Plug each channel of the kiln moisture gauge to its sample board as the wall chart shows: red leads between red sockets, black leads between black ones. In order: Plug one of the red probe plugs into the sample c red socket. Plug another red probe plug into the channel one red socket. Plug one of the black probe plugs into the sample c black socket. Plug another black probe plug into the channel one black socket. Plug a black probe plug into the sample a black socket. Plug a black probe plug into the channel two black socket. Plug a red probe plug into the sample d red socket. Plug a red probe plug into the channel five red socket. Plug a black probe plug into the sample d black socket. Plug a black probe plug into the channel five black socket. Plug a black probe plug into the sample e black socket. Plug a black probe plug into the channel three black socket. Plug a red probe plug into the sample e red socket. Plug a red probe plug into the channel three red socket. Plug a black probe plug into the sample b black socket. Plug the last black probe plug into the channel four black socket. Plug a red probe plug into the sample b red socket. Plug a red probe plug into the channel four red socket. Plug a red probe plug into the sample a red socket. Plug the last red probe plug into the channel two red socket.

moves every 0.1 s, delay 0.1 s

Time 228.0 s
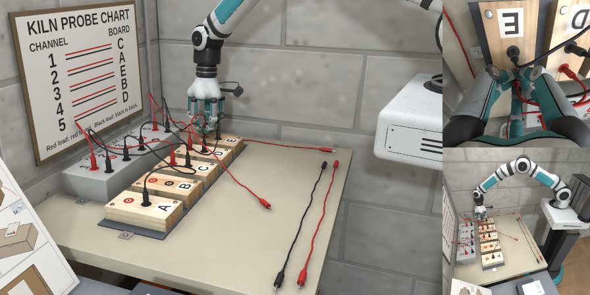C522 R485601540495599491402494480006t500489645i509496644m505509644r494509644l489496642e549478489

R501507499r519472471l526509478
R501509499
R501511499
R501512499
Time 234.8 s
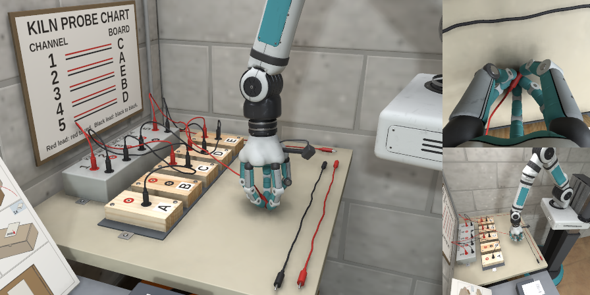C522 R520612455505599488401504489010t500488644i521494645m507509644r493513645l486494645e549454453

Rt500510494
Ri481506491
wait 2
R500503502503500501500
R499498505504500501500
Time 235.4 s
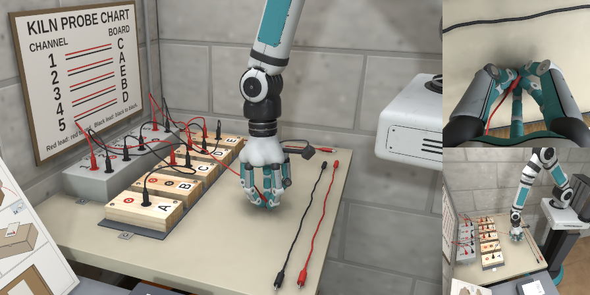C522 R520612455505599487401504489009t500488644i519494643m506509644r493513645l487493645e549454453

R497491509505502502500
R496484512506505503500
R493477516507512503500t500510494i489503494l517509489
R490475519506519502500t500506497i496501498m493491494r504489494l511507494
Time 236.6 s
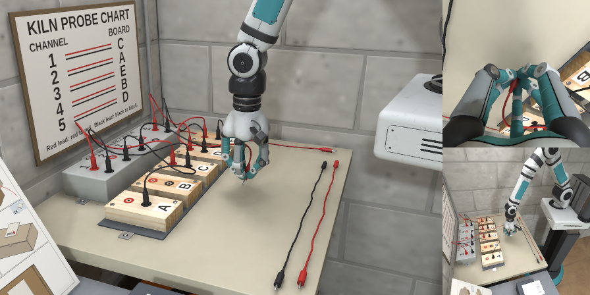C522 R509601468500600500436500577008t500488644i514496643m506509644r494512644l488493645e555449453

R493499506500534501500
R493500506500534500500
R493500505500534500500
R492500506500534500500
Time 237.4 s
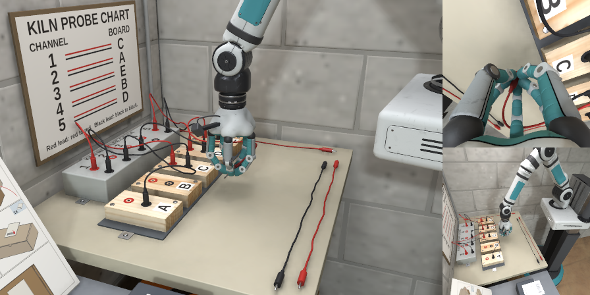C522 R502601472500600500529500596008t500488644i514496643m506509644r494512644l488493645e553451455

R489502506500525501500
R487504507500516500500
R488504506500507500500t499509495i493502496m489490491r504486492l513510491
R489502505t499507496i496500498m491493493r503488494l510509493
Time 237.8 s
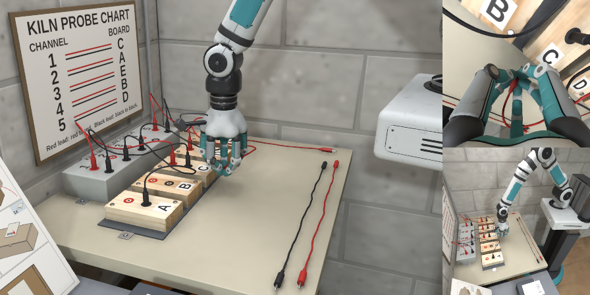C522 R497602475500600500562500578008t500488644i514496643m506509644r494512644l488493645e550454456

R491499504
R493497504l511509492
R493496504t499507496m491492493
R493496504i492503495m491490492r506487492l513508491
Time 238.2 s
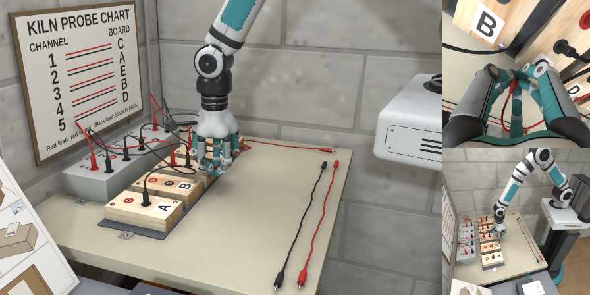C522 R492603477500600500563500577008t500488644i513495643m506509644r493511645l488494645e548456457

R495496503500501500500i494502497m495489494r507492494l511503494
R497496502
R499494501t500507496i493502496
R500489500t500508496i492503495m494488492r507491493l511503494
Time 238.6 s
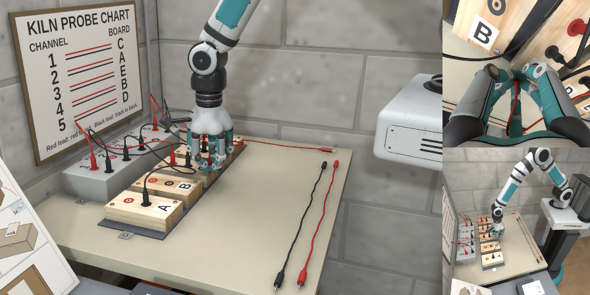C522 R490601478500600500564500577007t500488644i513496643m505510644r493508644l490497643e547457457

R500477500500499501500t500510495i489504494m492486491r509490492l513504492
R499465501t500512493i487504492m491484488r510488490l515505490
R499452502500498500500t500510494i489504493m492486490r509489491l513505491
R497445503500496499500t500508496i492503496m494488493r507492494l510504494
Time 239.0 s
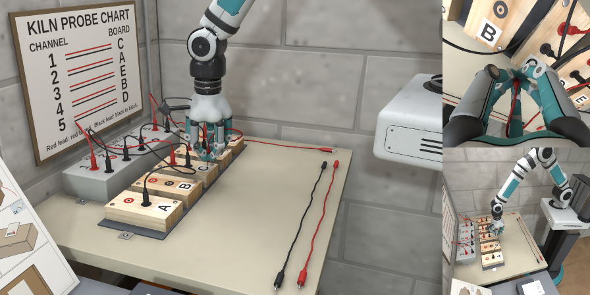C522 R489592478499600500563500577006t500488645i513496643m505510644r494508644l490496644e552452456

R490448506500492499500t500509495i491503495m493488492r507491493l511504493
R482458510499487498500t500511494i489504493m492486490r509489491l513505491
R470475516499478497500t500512493i487504492m490484488r510487490l516505490
R460490521500470497500t500513492i486505491m490483487r511486489l517506489
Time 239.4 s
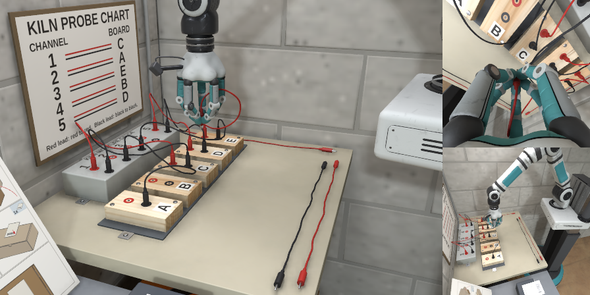C522 R482569482501600500549499587006t500488645i513496643m505510645r494508644l490497644e557448454

R455497524500466497500
R454499524500465497500
R454499524501464497500
R454499523502465498500
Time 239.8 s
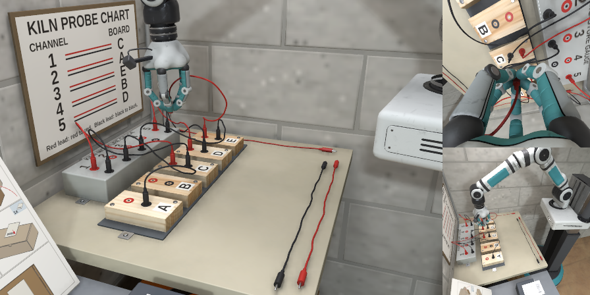C522 R462568492507600502500498600006t500488645i513496643m505510645r494507644l491497644e542463460

R457500522502467498500
R460500521502470498500
R466507518502474499500
R473518514502479500500
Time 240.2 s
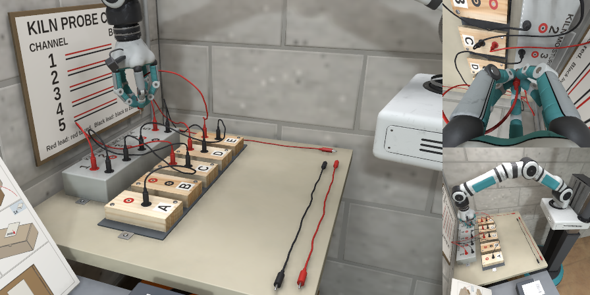C522 R445568501509599507458497591006t500488645i513496643m505510645r494507644l491497644e533478463

R483530510501486500500
R492539505501493501500
R498535502501497501500
R501523500t500512493i488504492m491485489r509488490l514505490
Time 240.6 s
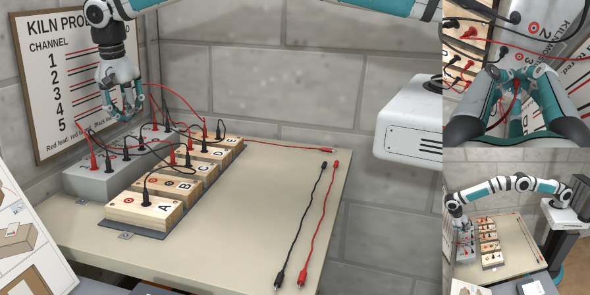C522 R437581505508599510438497579006t500488645i513496643m505510645r494507644l491497644e526496465

R502511500t500510494i490503494m492486491r508490492l512505492
Rt500509495i492503495m493488492r507492493l510504493
hold
Rl511504493
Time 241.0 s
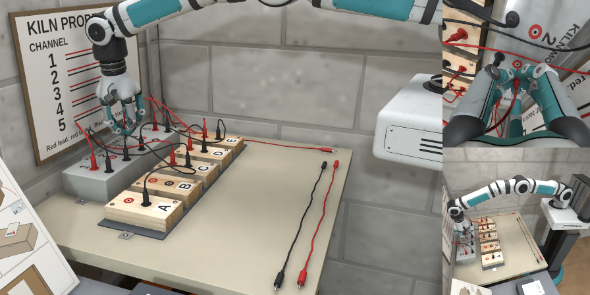C522 R436588505507599511438496578006t500488645i513496643m505510645r494508644l490497644e525499465

hold
hold
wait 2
R502499501
hold
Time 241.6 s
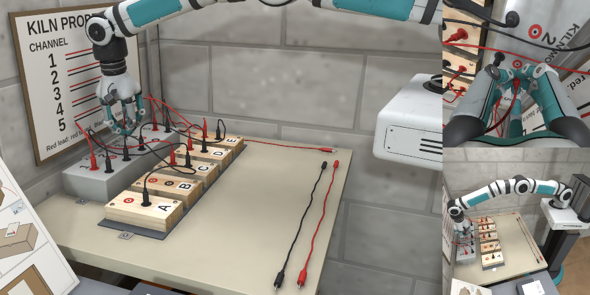C522 R436588505507599511438496578007t500488645i513496643m505510645r494508644l490496644e525499465

hold
hold
R502499500t500515491i484505489m488481485r512485487l518506487
R502501500499500501500t500517489i481506487m486479482r514482484l522508484
R503503500498500501500i480507486m486478481r514482483l522508483
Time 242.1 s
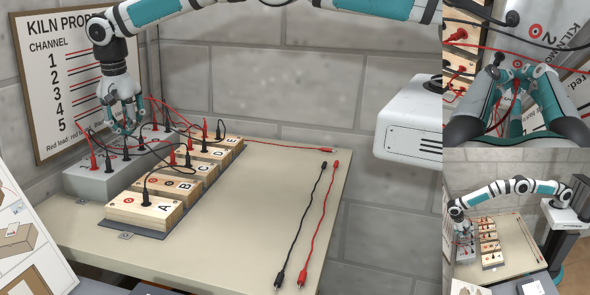C522 R436588505507599511438496578006t500488645i513496643m505510645r494508644l491497644e525499465

R503504500498500501500t500517488r514482483
R502504500
R503504500499500501500
R503504500
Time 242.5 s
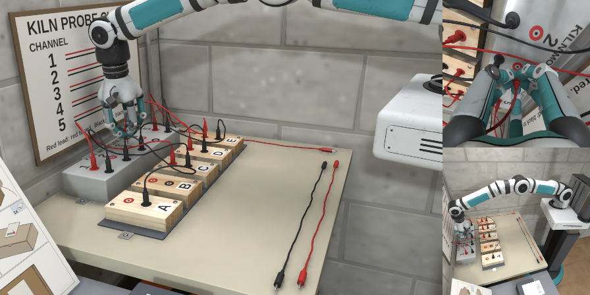C522 R437591505506599508438497578005t500488645i512496643m505510645r494507644l491497644e526499466

R502504500499500501500
R501505500
R502505500
R502504500
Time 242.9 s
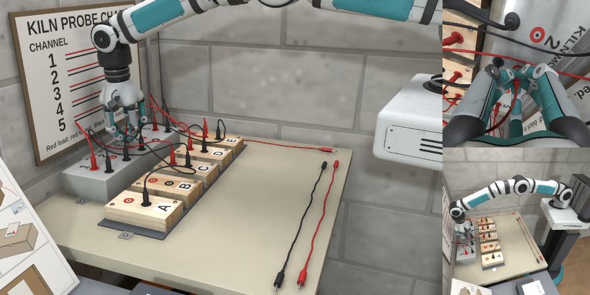C522 R437593505505600508438497578005t500489645i512496643m505510645r494507644l491497644e525500466

R502505500
R502506500t500520487i477507483m484476478r516479480l525509480
R502508499t500522485i474508480m483473474r518477476l528509476
R502508499t500524482i472509476m481471470r519474472l531510472
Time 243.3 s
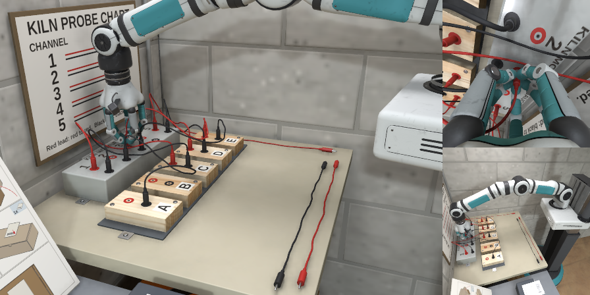C522 R437594505505600508438497578005t500489645i512496643m505510645r494507644l491497644e525501467

R502509500
R502510500
R502512500
R502511500
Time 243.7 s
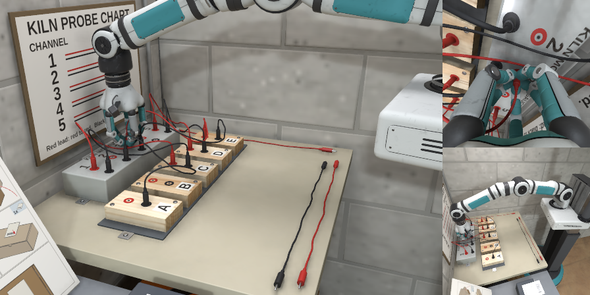C522 R437596505505600508438497578005t500489644i512497642m504510644r494507643l491497643e525502467

R502511499
R502512499
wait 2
R502509500t500523483i473508478m482472472r519476474l529510474
R502507500t500514490i482505487m489481483r513484484l519507484
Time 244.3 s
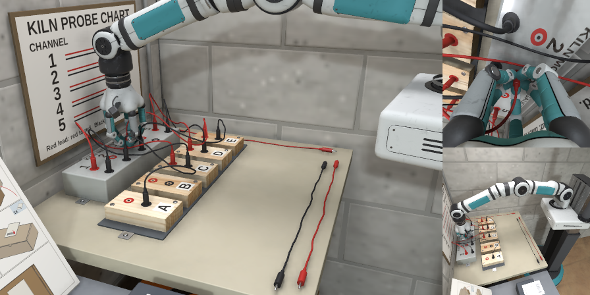C522 R437596505504600508438497578005t500489644i512497642m504510644r494507643l491497643e525503467

R502504500t500498498i499500499m501498496r501501497l500500497
R502502499t500487502i511496504m510510502r492512503l486496503
R502501499t500486503i513496505m511511503r491514504l485496504
Rt500488503i513496505m510511504r493511504l486496504
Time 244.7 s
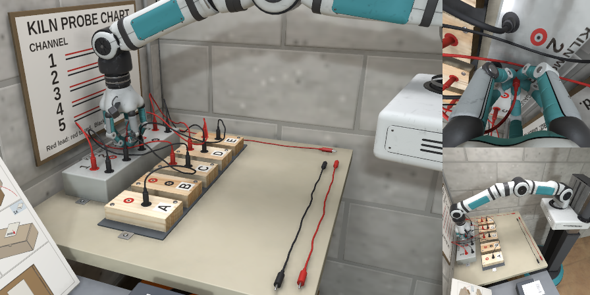C522 R437597505505600507438497578018t500482644i517495644m509514644r490513644l485495644e525503467

R503494500i507498503m504505502l494498502
R503489500t500495501i506498502
R502475500500500502500t500500501i502499501m499499500
R502461500499500503500t500502500i499500500l501500500
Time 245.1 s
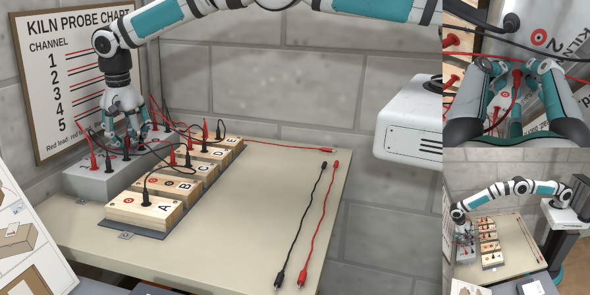C522 R437595505505600507438497578037t500473647i525492647m516521647r485520647l475492647e525500467

R502446500499500504500
R502437501499500505500
R502432501499500506500
R504434499498500506500
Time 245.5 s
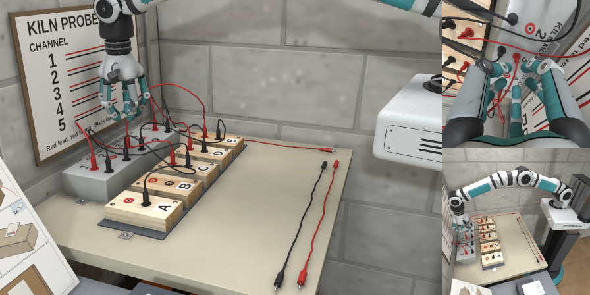C522 R437573505499600507438494578035t500474647i524492647m515520647r485520647l476492647e530485466

R509444491498499505500
R516456482499499504500
R526474469499498502500
R534489458499498500500
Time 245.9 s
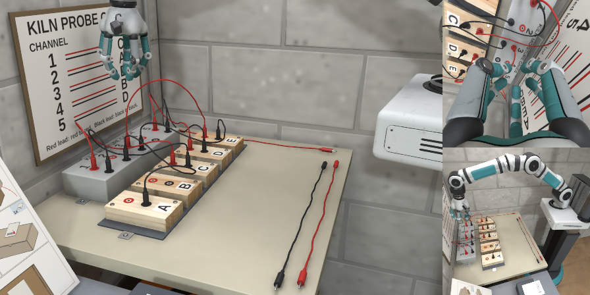C522 R440549501490599505438490578035t500475647i524492647m515520647r485520647l476492647e540467462

R538499451499497498500
R540502449499497498500
R541505448499497498500
R541509449499497498500
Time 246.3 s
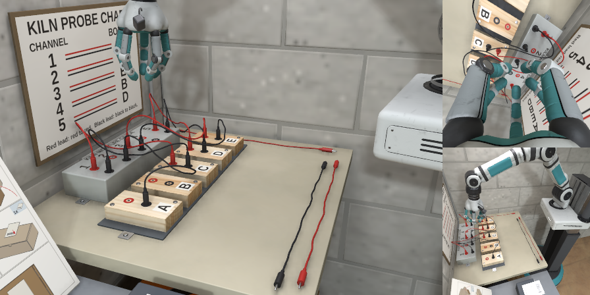C522 R458547478491600503434492575035t500475647i524492647m515520647r485520647l476492647e557447449

R539518451499497498500
R538526453499498498500
R536533455499498498500
R534537458499497498500
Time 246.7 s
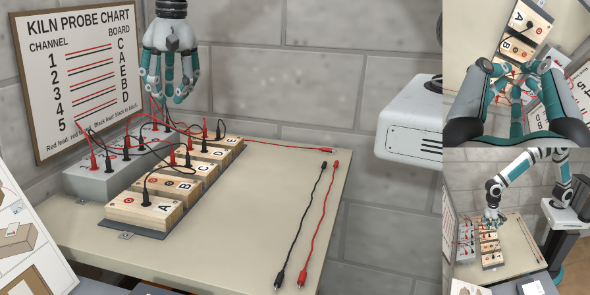C522 R472555458493600503431493573035t500475647i524492647m515520647r485520647l476492647e564442443

R533538458499497498500
R534537457499498499500
R536533455499498499500
R537529454499497499500
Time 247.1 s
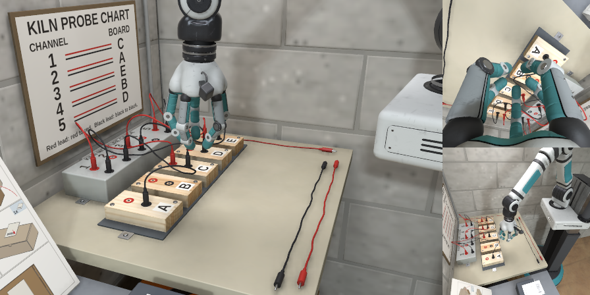C522 R487572439496600502429495570035t500475647i524492647m515520647r485520647l476492647e565441437

R538527452499497498500
R539526452499498498500
R538526452499497499500
R537526452498497499500
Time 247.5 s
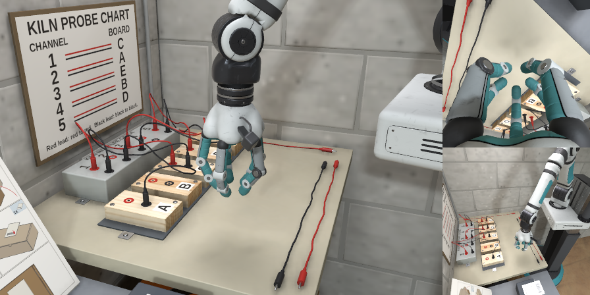C522 R505586415498600502426497567035t500475647i524492647m515520647r485520647l476492647e565442426

R533526458498498498500
R527525467499498499500
R518520479
R509513490
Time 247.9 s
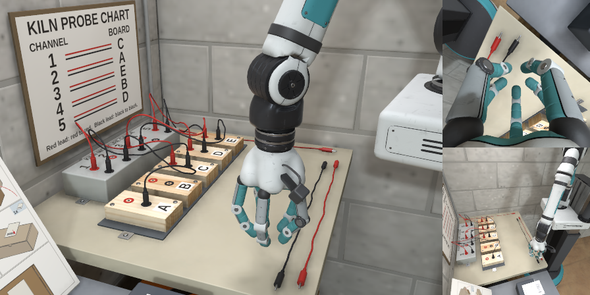C522 R518598398499600501423499564035t500475647i524492647m515520647r485520647l476492647e562445416

R503506498499500499500
hold
hold
hold
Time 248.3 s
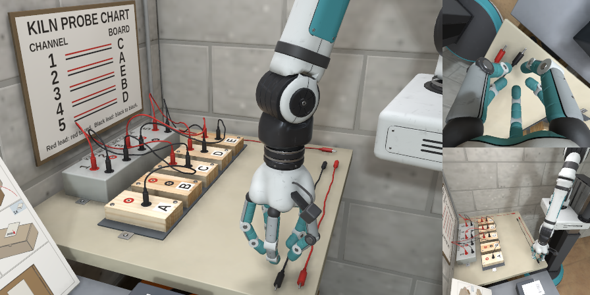C522 R519600397500600500423500564035t500475647i524492647m515520647r485520647l476492647e560446415

hold
hold
R500500500
hold
hold
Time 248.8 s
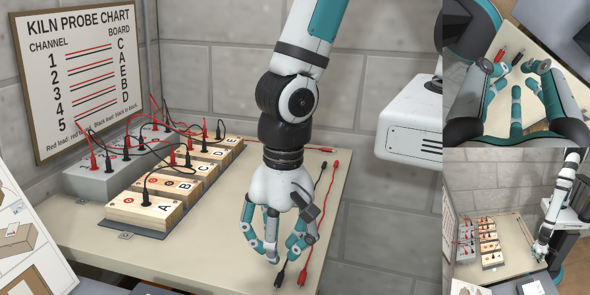C522 R519601397500600500423500564035t500475647i524492647m515520647r485520647l476492647e560447415

hold
R501504498
R501509496
R502513494
R503516493
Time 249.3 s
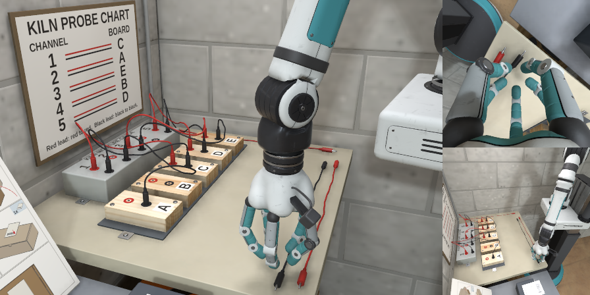C522 R519603395500600500423500564035t500475647i524492647m515520647r485520647l476492647e557449413

R503515494
R502513496
R501510498
R501508500
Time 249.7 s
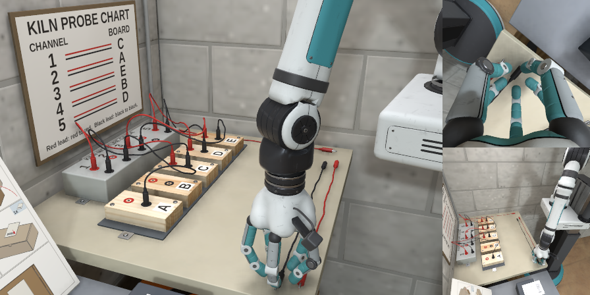C522 R519609393500600500423500564035t500475647i524492647m515520647r485520647l476492647e554452410

R501507501
R502507502i501500501
R503507503i502500502
Rt500502500m499499500r501498500l502501500
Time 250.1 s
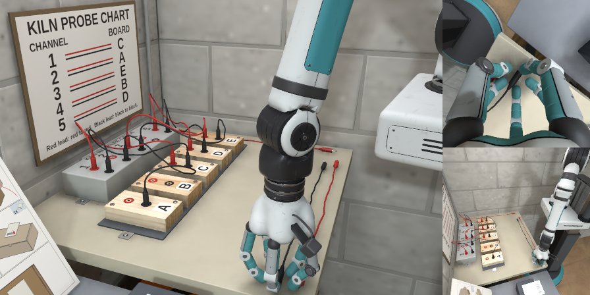C522 R519611392499600499423500564035t500475647i521492645m515520647r485520647l476492647e553454410

R504506503499501500500t500506500i499501503m497496500r503496500l505502500
R504507503497501501500t500509500i496502503m495493500r505493500l508503500
R504507504496500501500t500508500i494503503m494491500r506491500l505502500
R503507504496499500500t500506500i492503502m497496500r503495500l501500500
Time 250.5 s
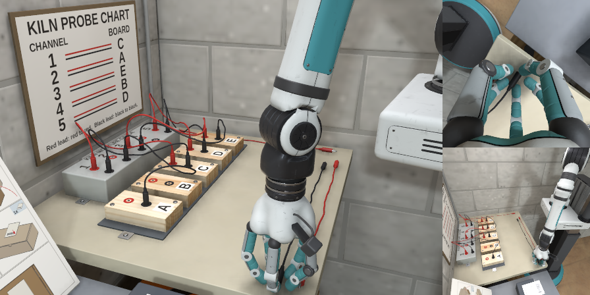C522 R519611392497600495424501564025t500480647i520493645m512517647r488517647l480494647e553453410

R503509504497500500500t500504500i497501501m497496500r500500499l500500499
R504510504497500501500t500504500i500501500m497497500
R504510504t500501500m496495500
Rm496495499
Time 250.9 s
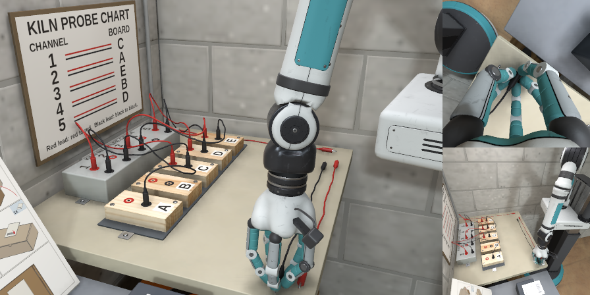C522 R519611392494599488423504564014t500486647i519493647m508511647r489515646l481493646e552453413

Rt500505498i496502499m497496497r502497499l503502499
Rt500511494i487505494m492489491r507490494l511505494
Rt500516490i480507488m488483485r511484488l519507489
Rt500517489i478508487m487481484r512482487l520507488
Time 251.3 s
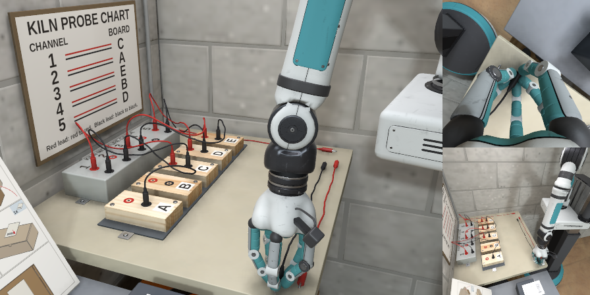C522 R519611392495599488423504564012t500487647i519493646m506509647r491514646l482493646e552453413

Rt500516490
Rl516508489
Ri481507490
hold
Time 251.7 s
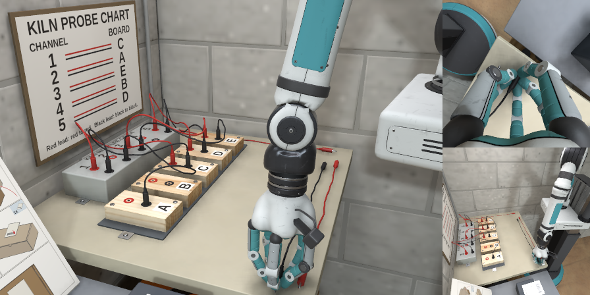C522 R519612392495599487423504564009t500489646i516494644m505510646r493514645l487493644e552453413

hold
R504503506502500499500
R505499508504501498500
R505492512505502497500
R504484516506503497500
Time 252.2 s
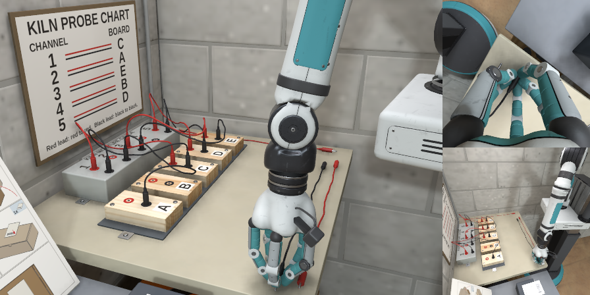C522 R519611394496599490424503564009t500489646i514496644m505510646r493513645l487492644e554452414

R500478523507508497500t500514492i490502495m489483487r508485490l512509492
R495476527506514498500t500515491i488502493m488481485r509484489l514510491
R487482529504522498500
R479491530502528499500l514510490
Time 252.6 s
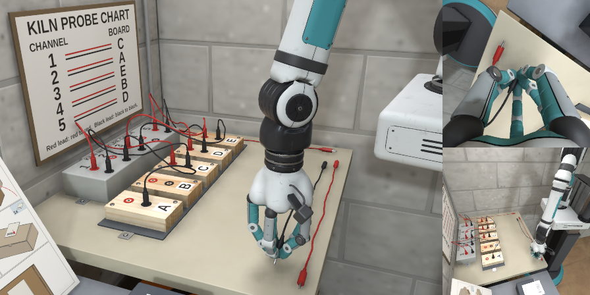C522 R519603402499600498432501573008t500489646i512497643m505509646r494513644l488492644e558447418

R473497530501532499500
R472499529501535500500
R471500529501535500500
R471500529500535500500
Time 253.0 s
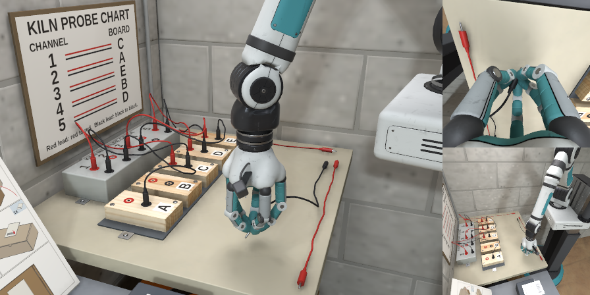C522 R508600415500600500473500596008t500489646i512497643m505509646r494513644l488492644e555448425

R471500528500535500500r508483489l513511490
R472500528501535501500
R472500528501535501500
R472500528500533500500
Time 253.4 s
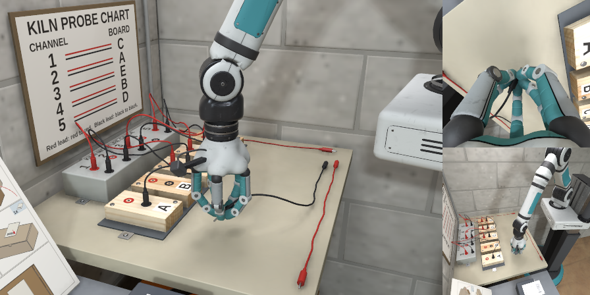C522 R495601428500600500526500597008t500489646i512497643m505509646r494513645l488493644e549452432

R474502524500526500500i488501493m487482485l513512490
R477504518501518501500
R482504511501509501500t499513492i491500495m489484487r506485491l510511492
R487502507t499511494i494499497m490487490r504488493l507510494
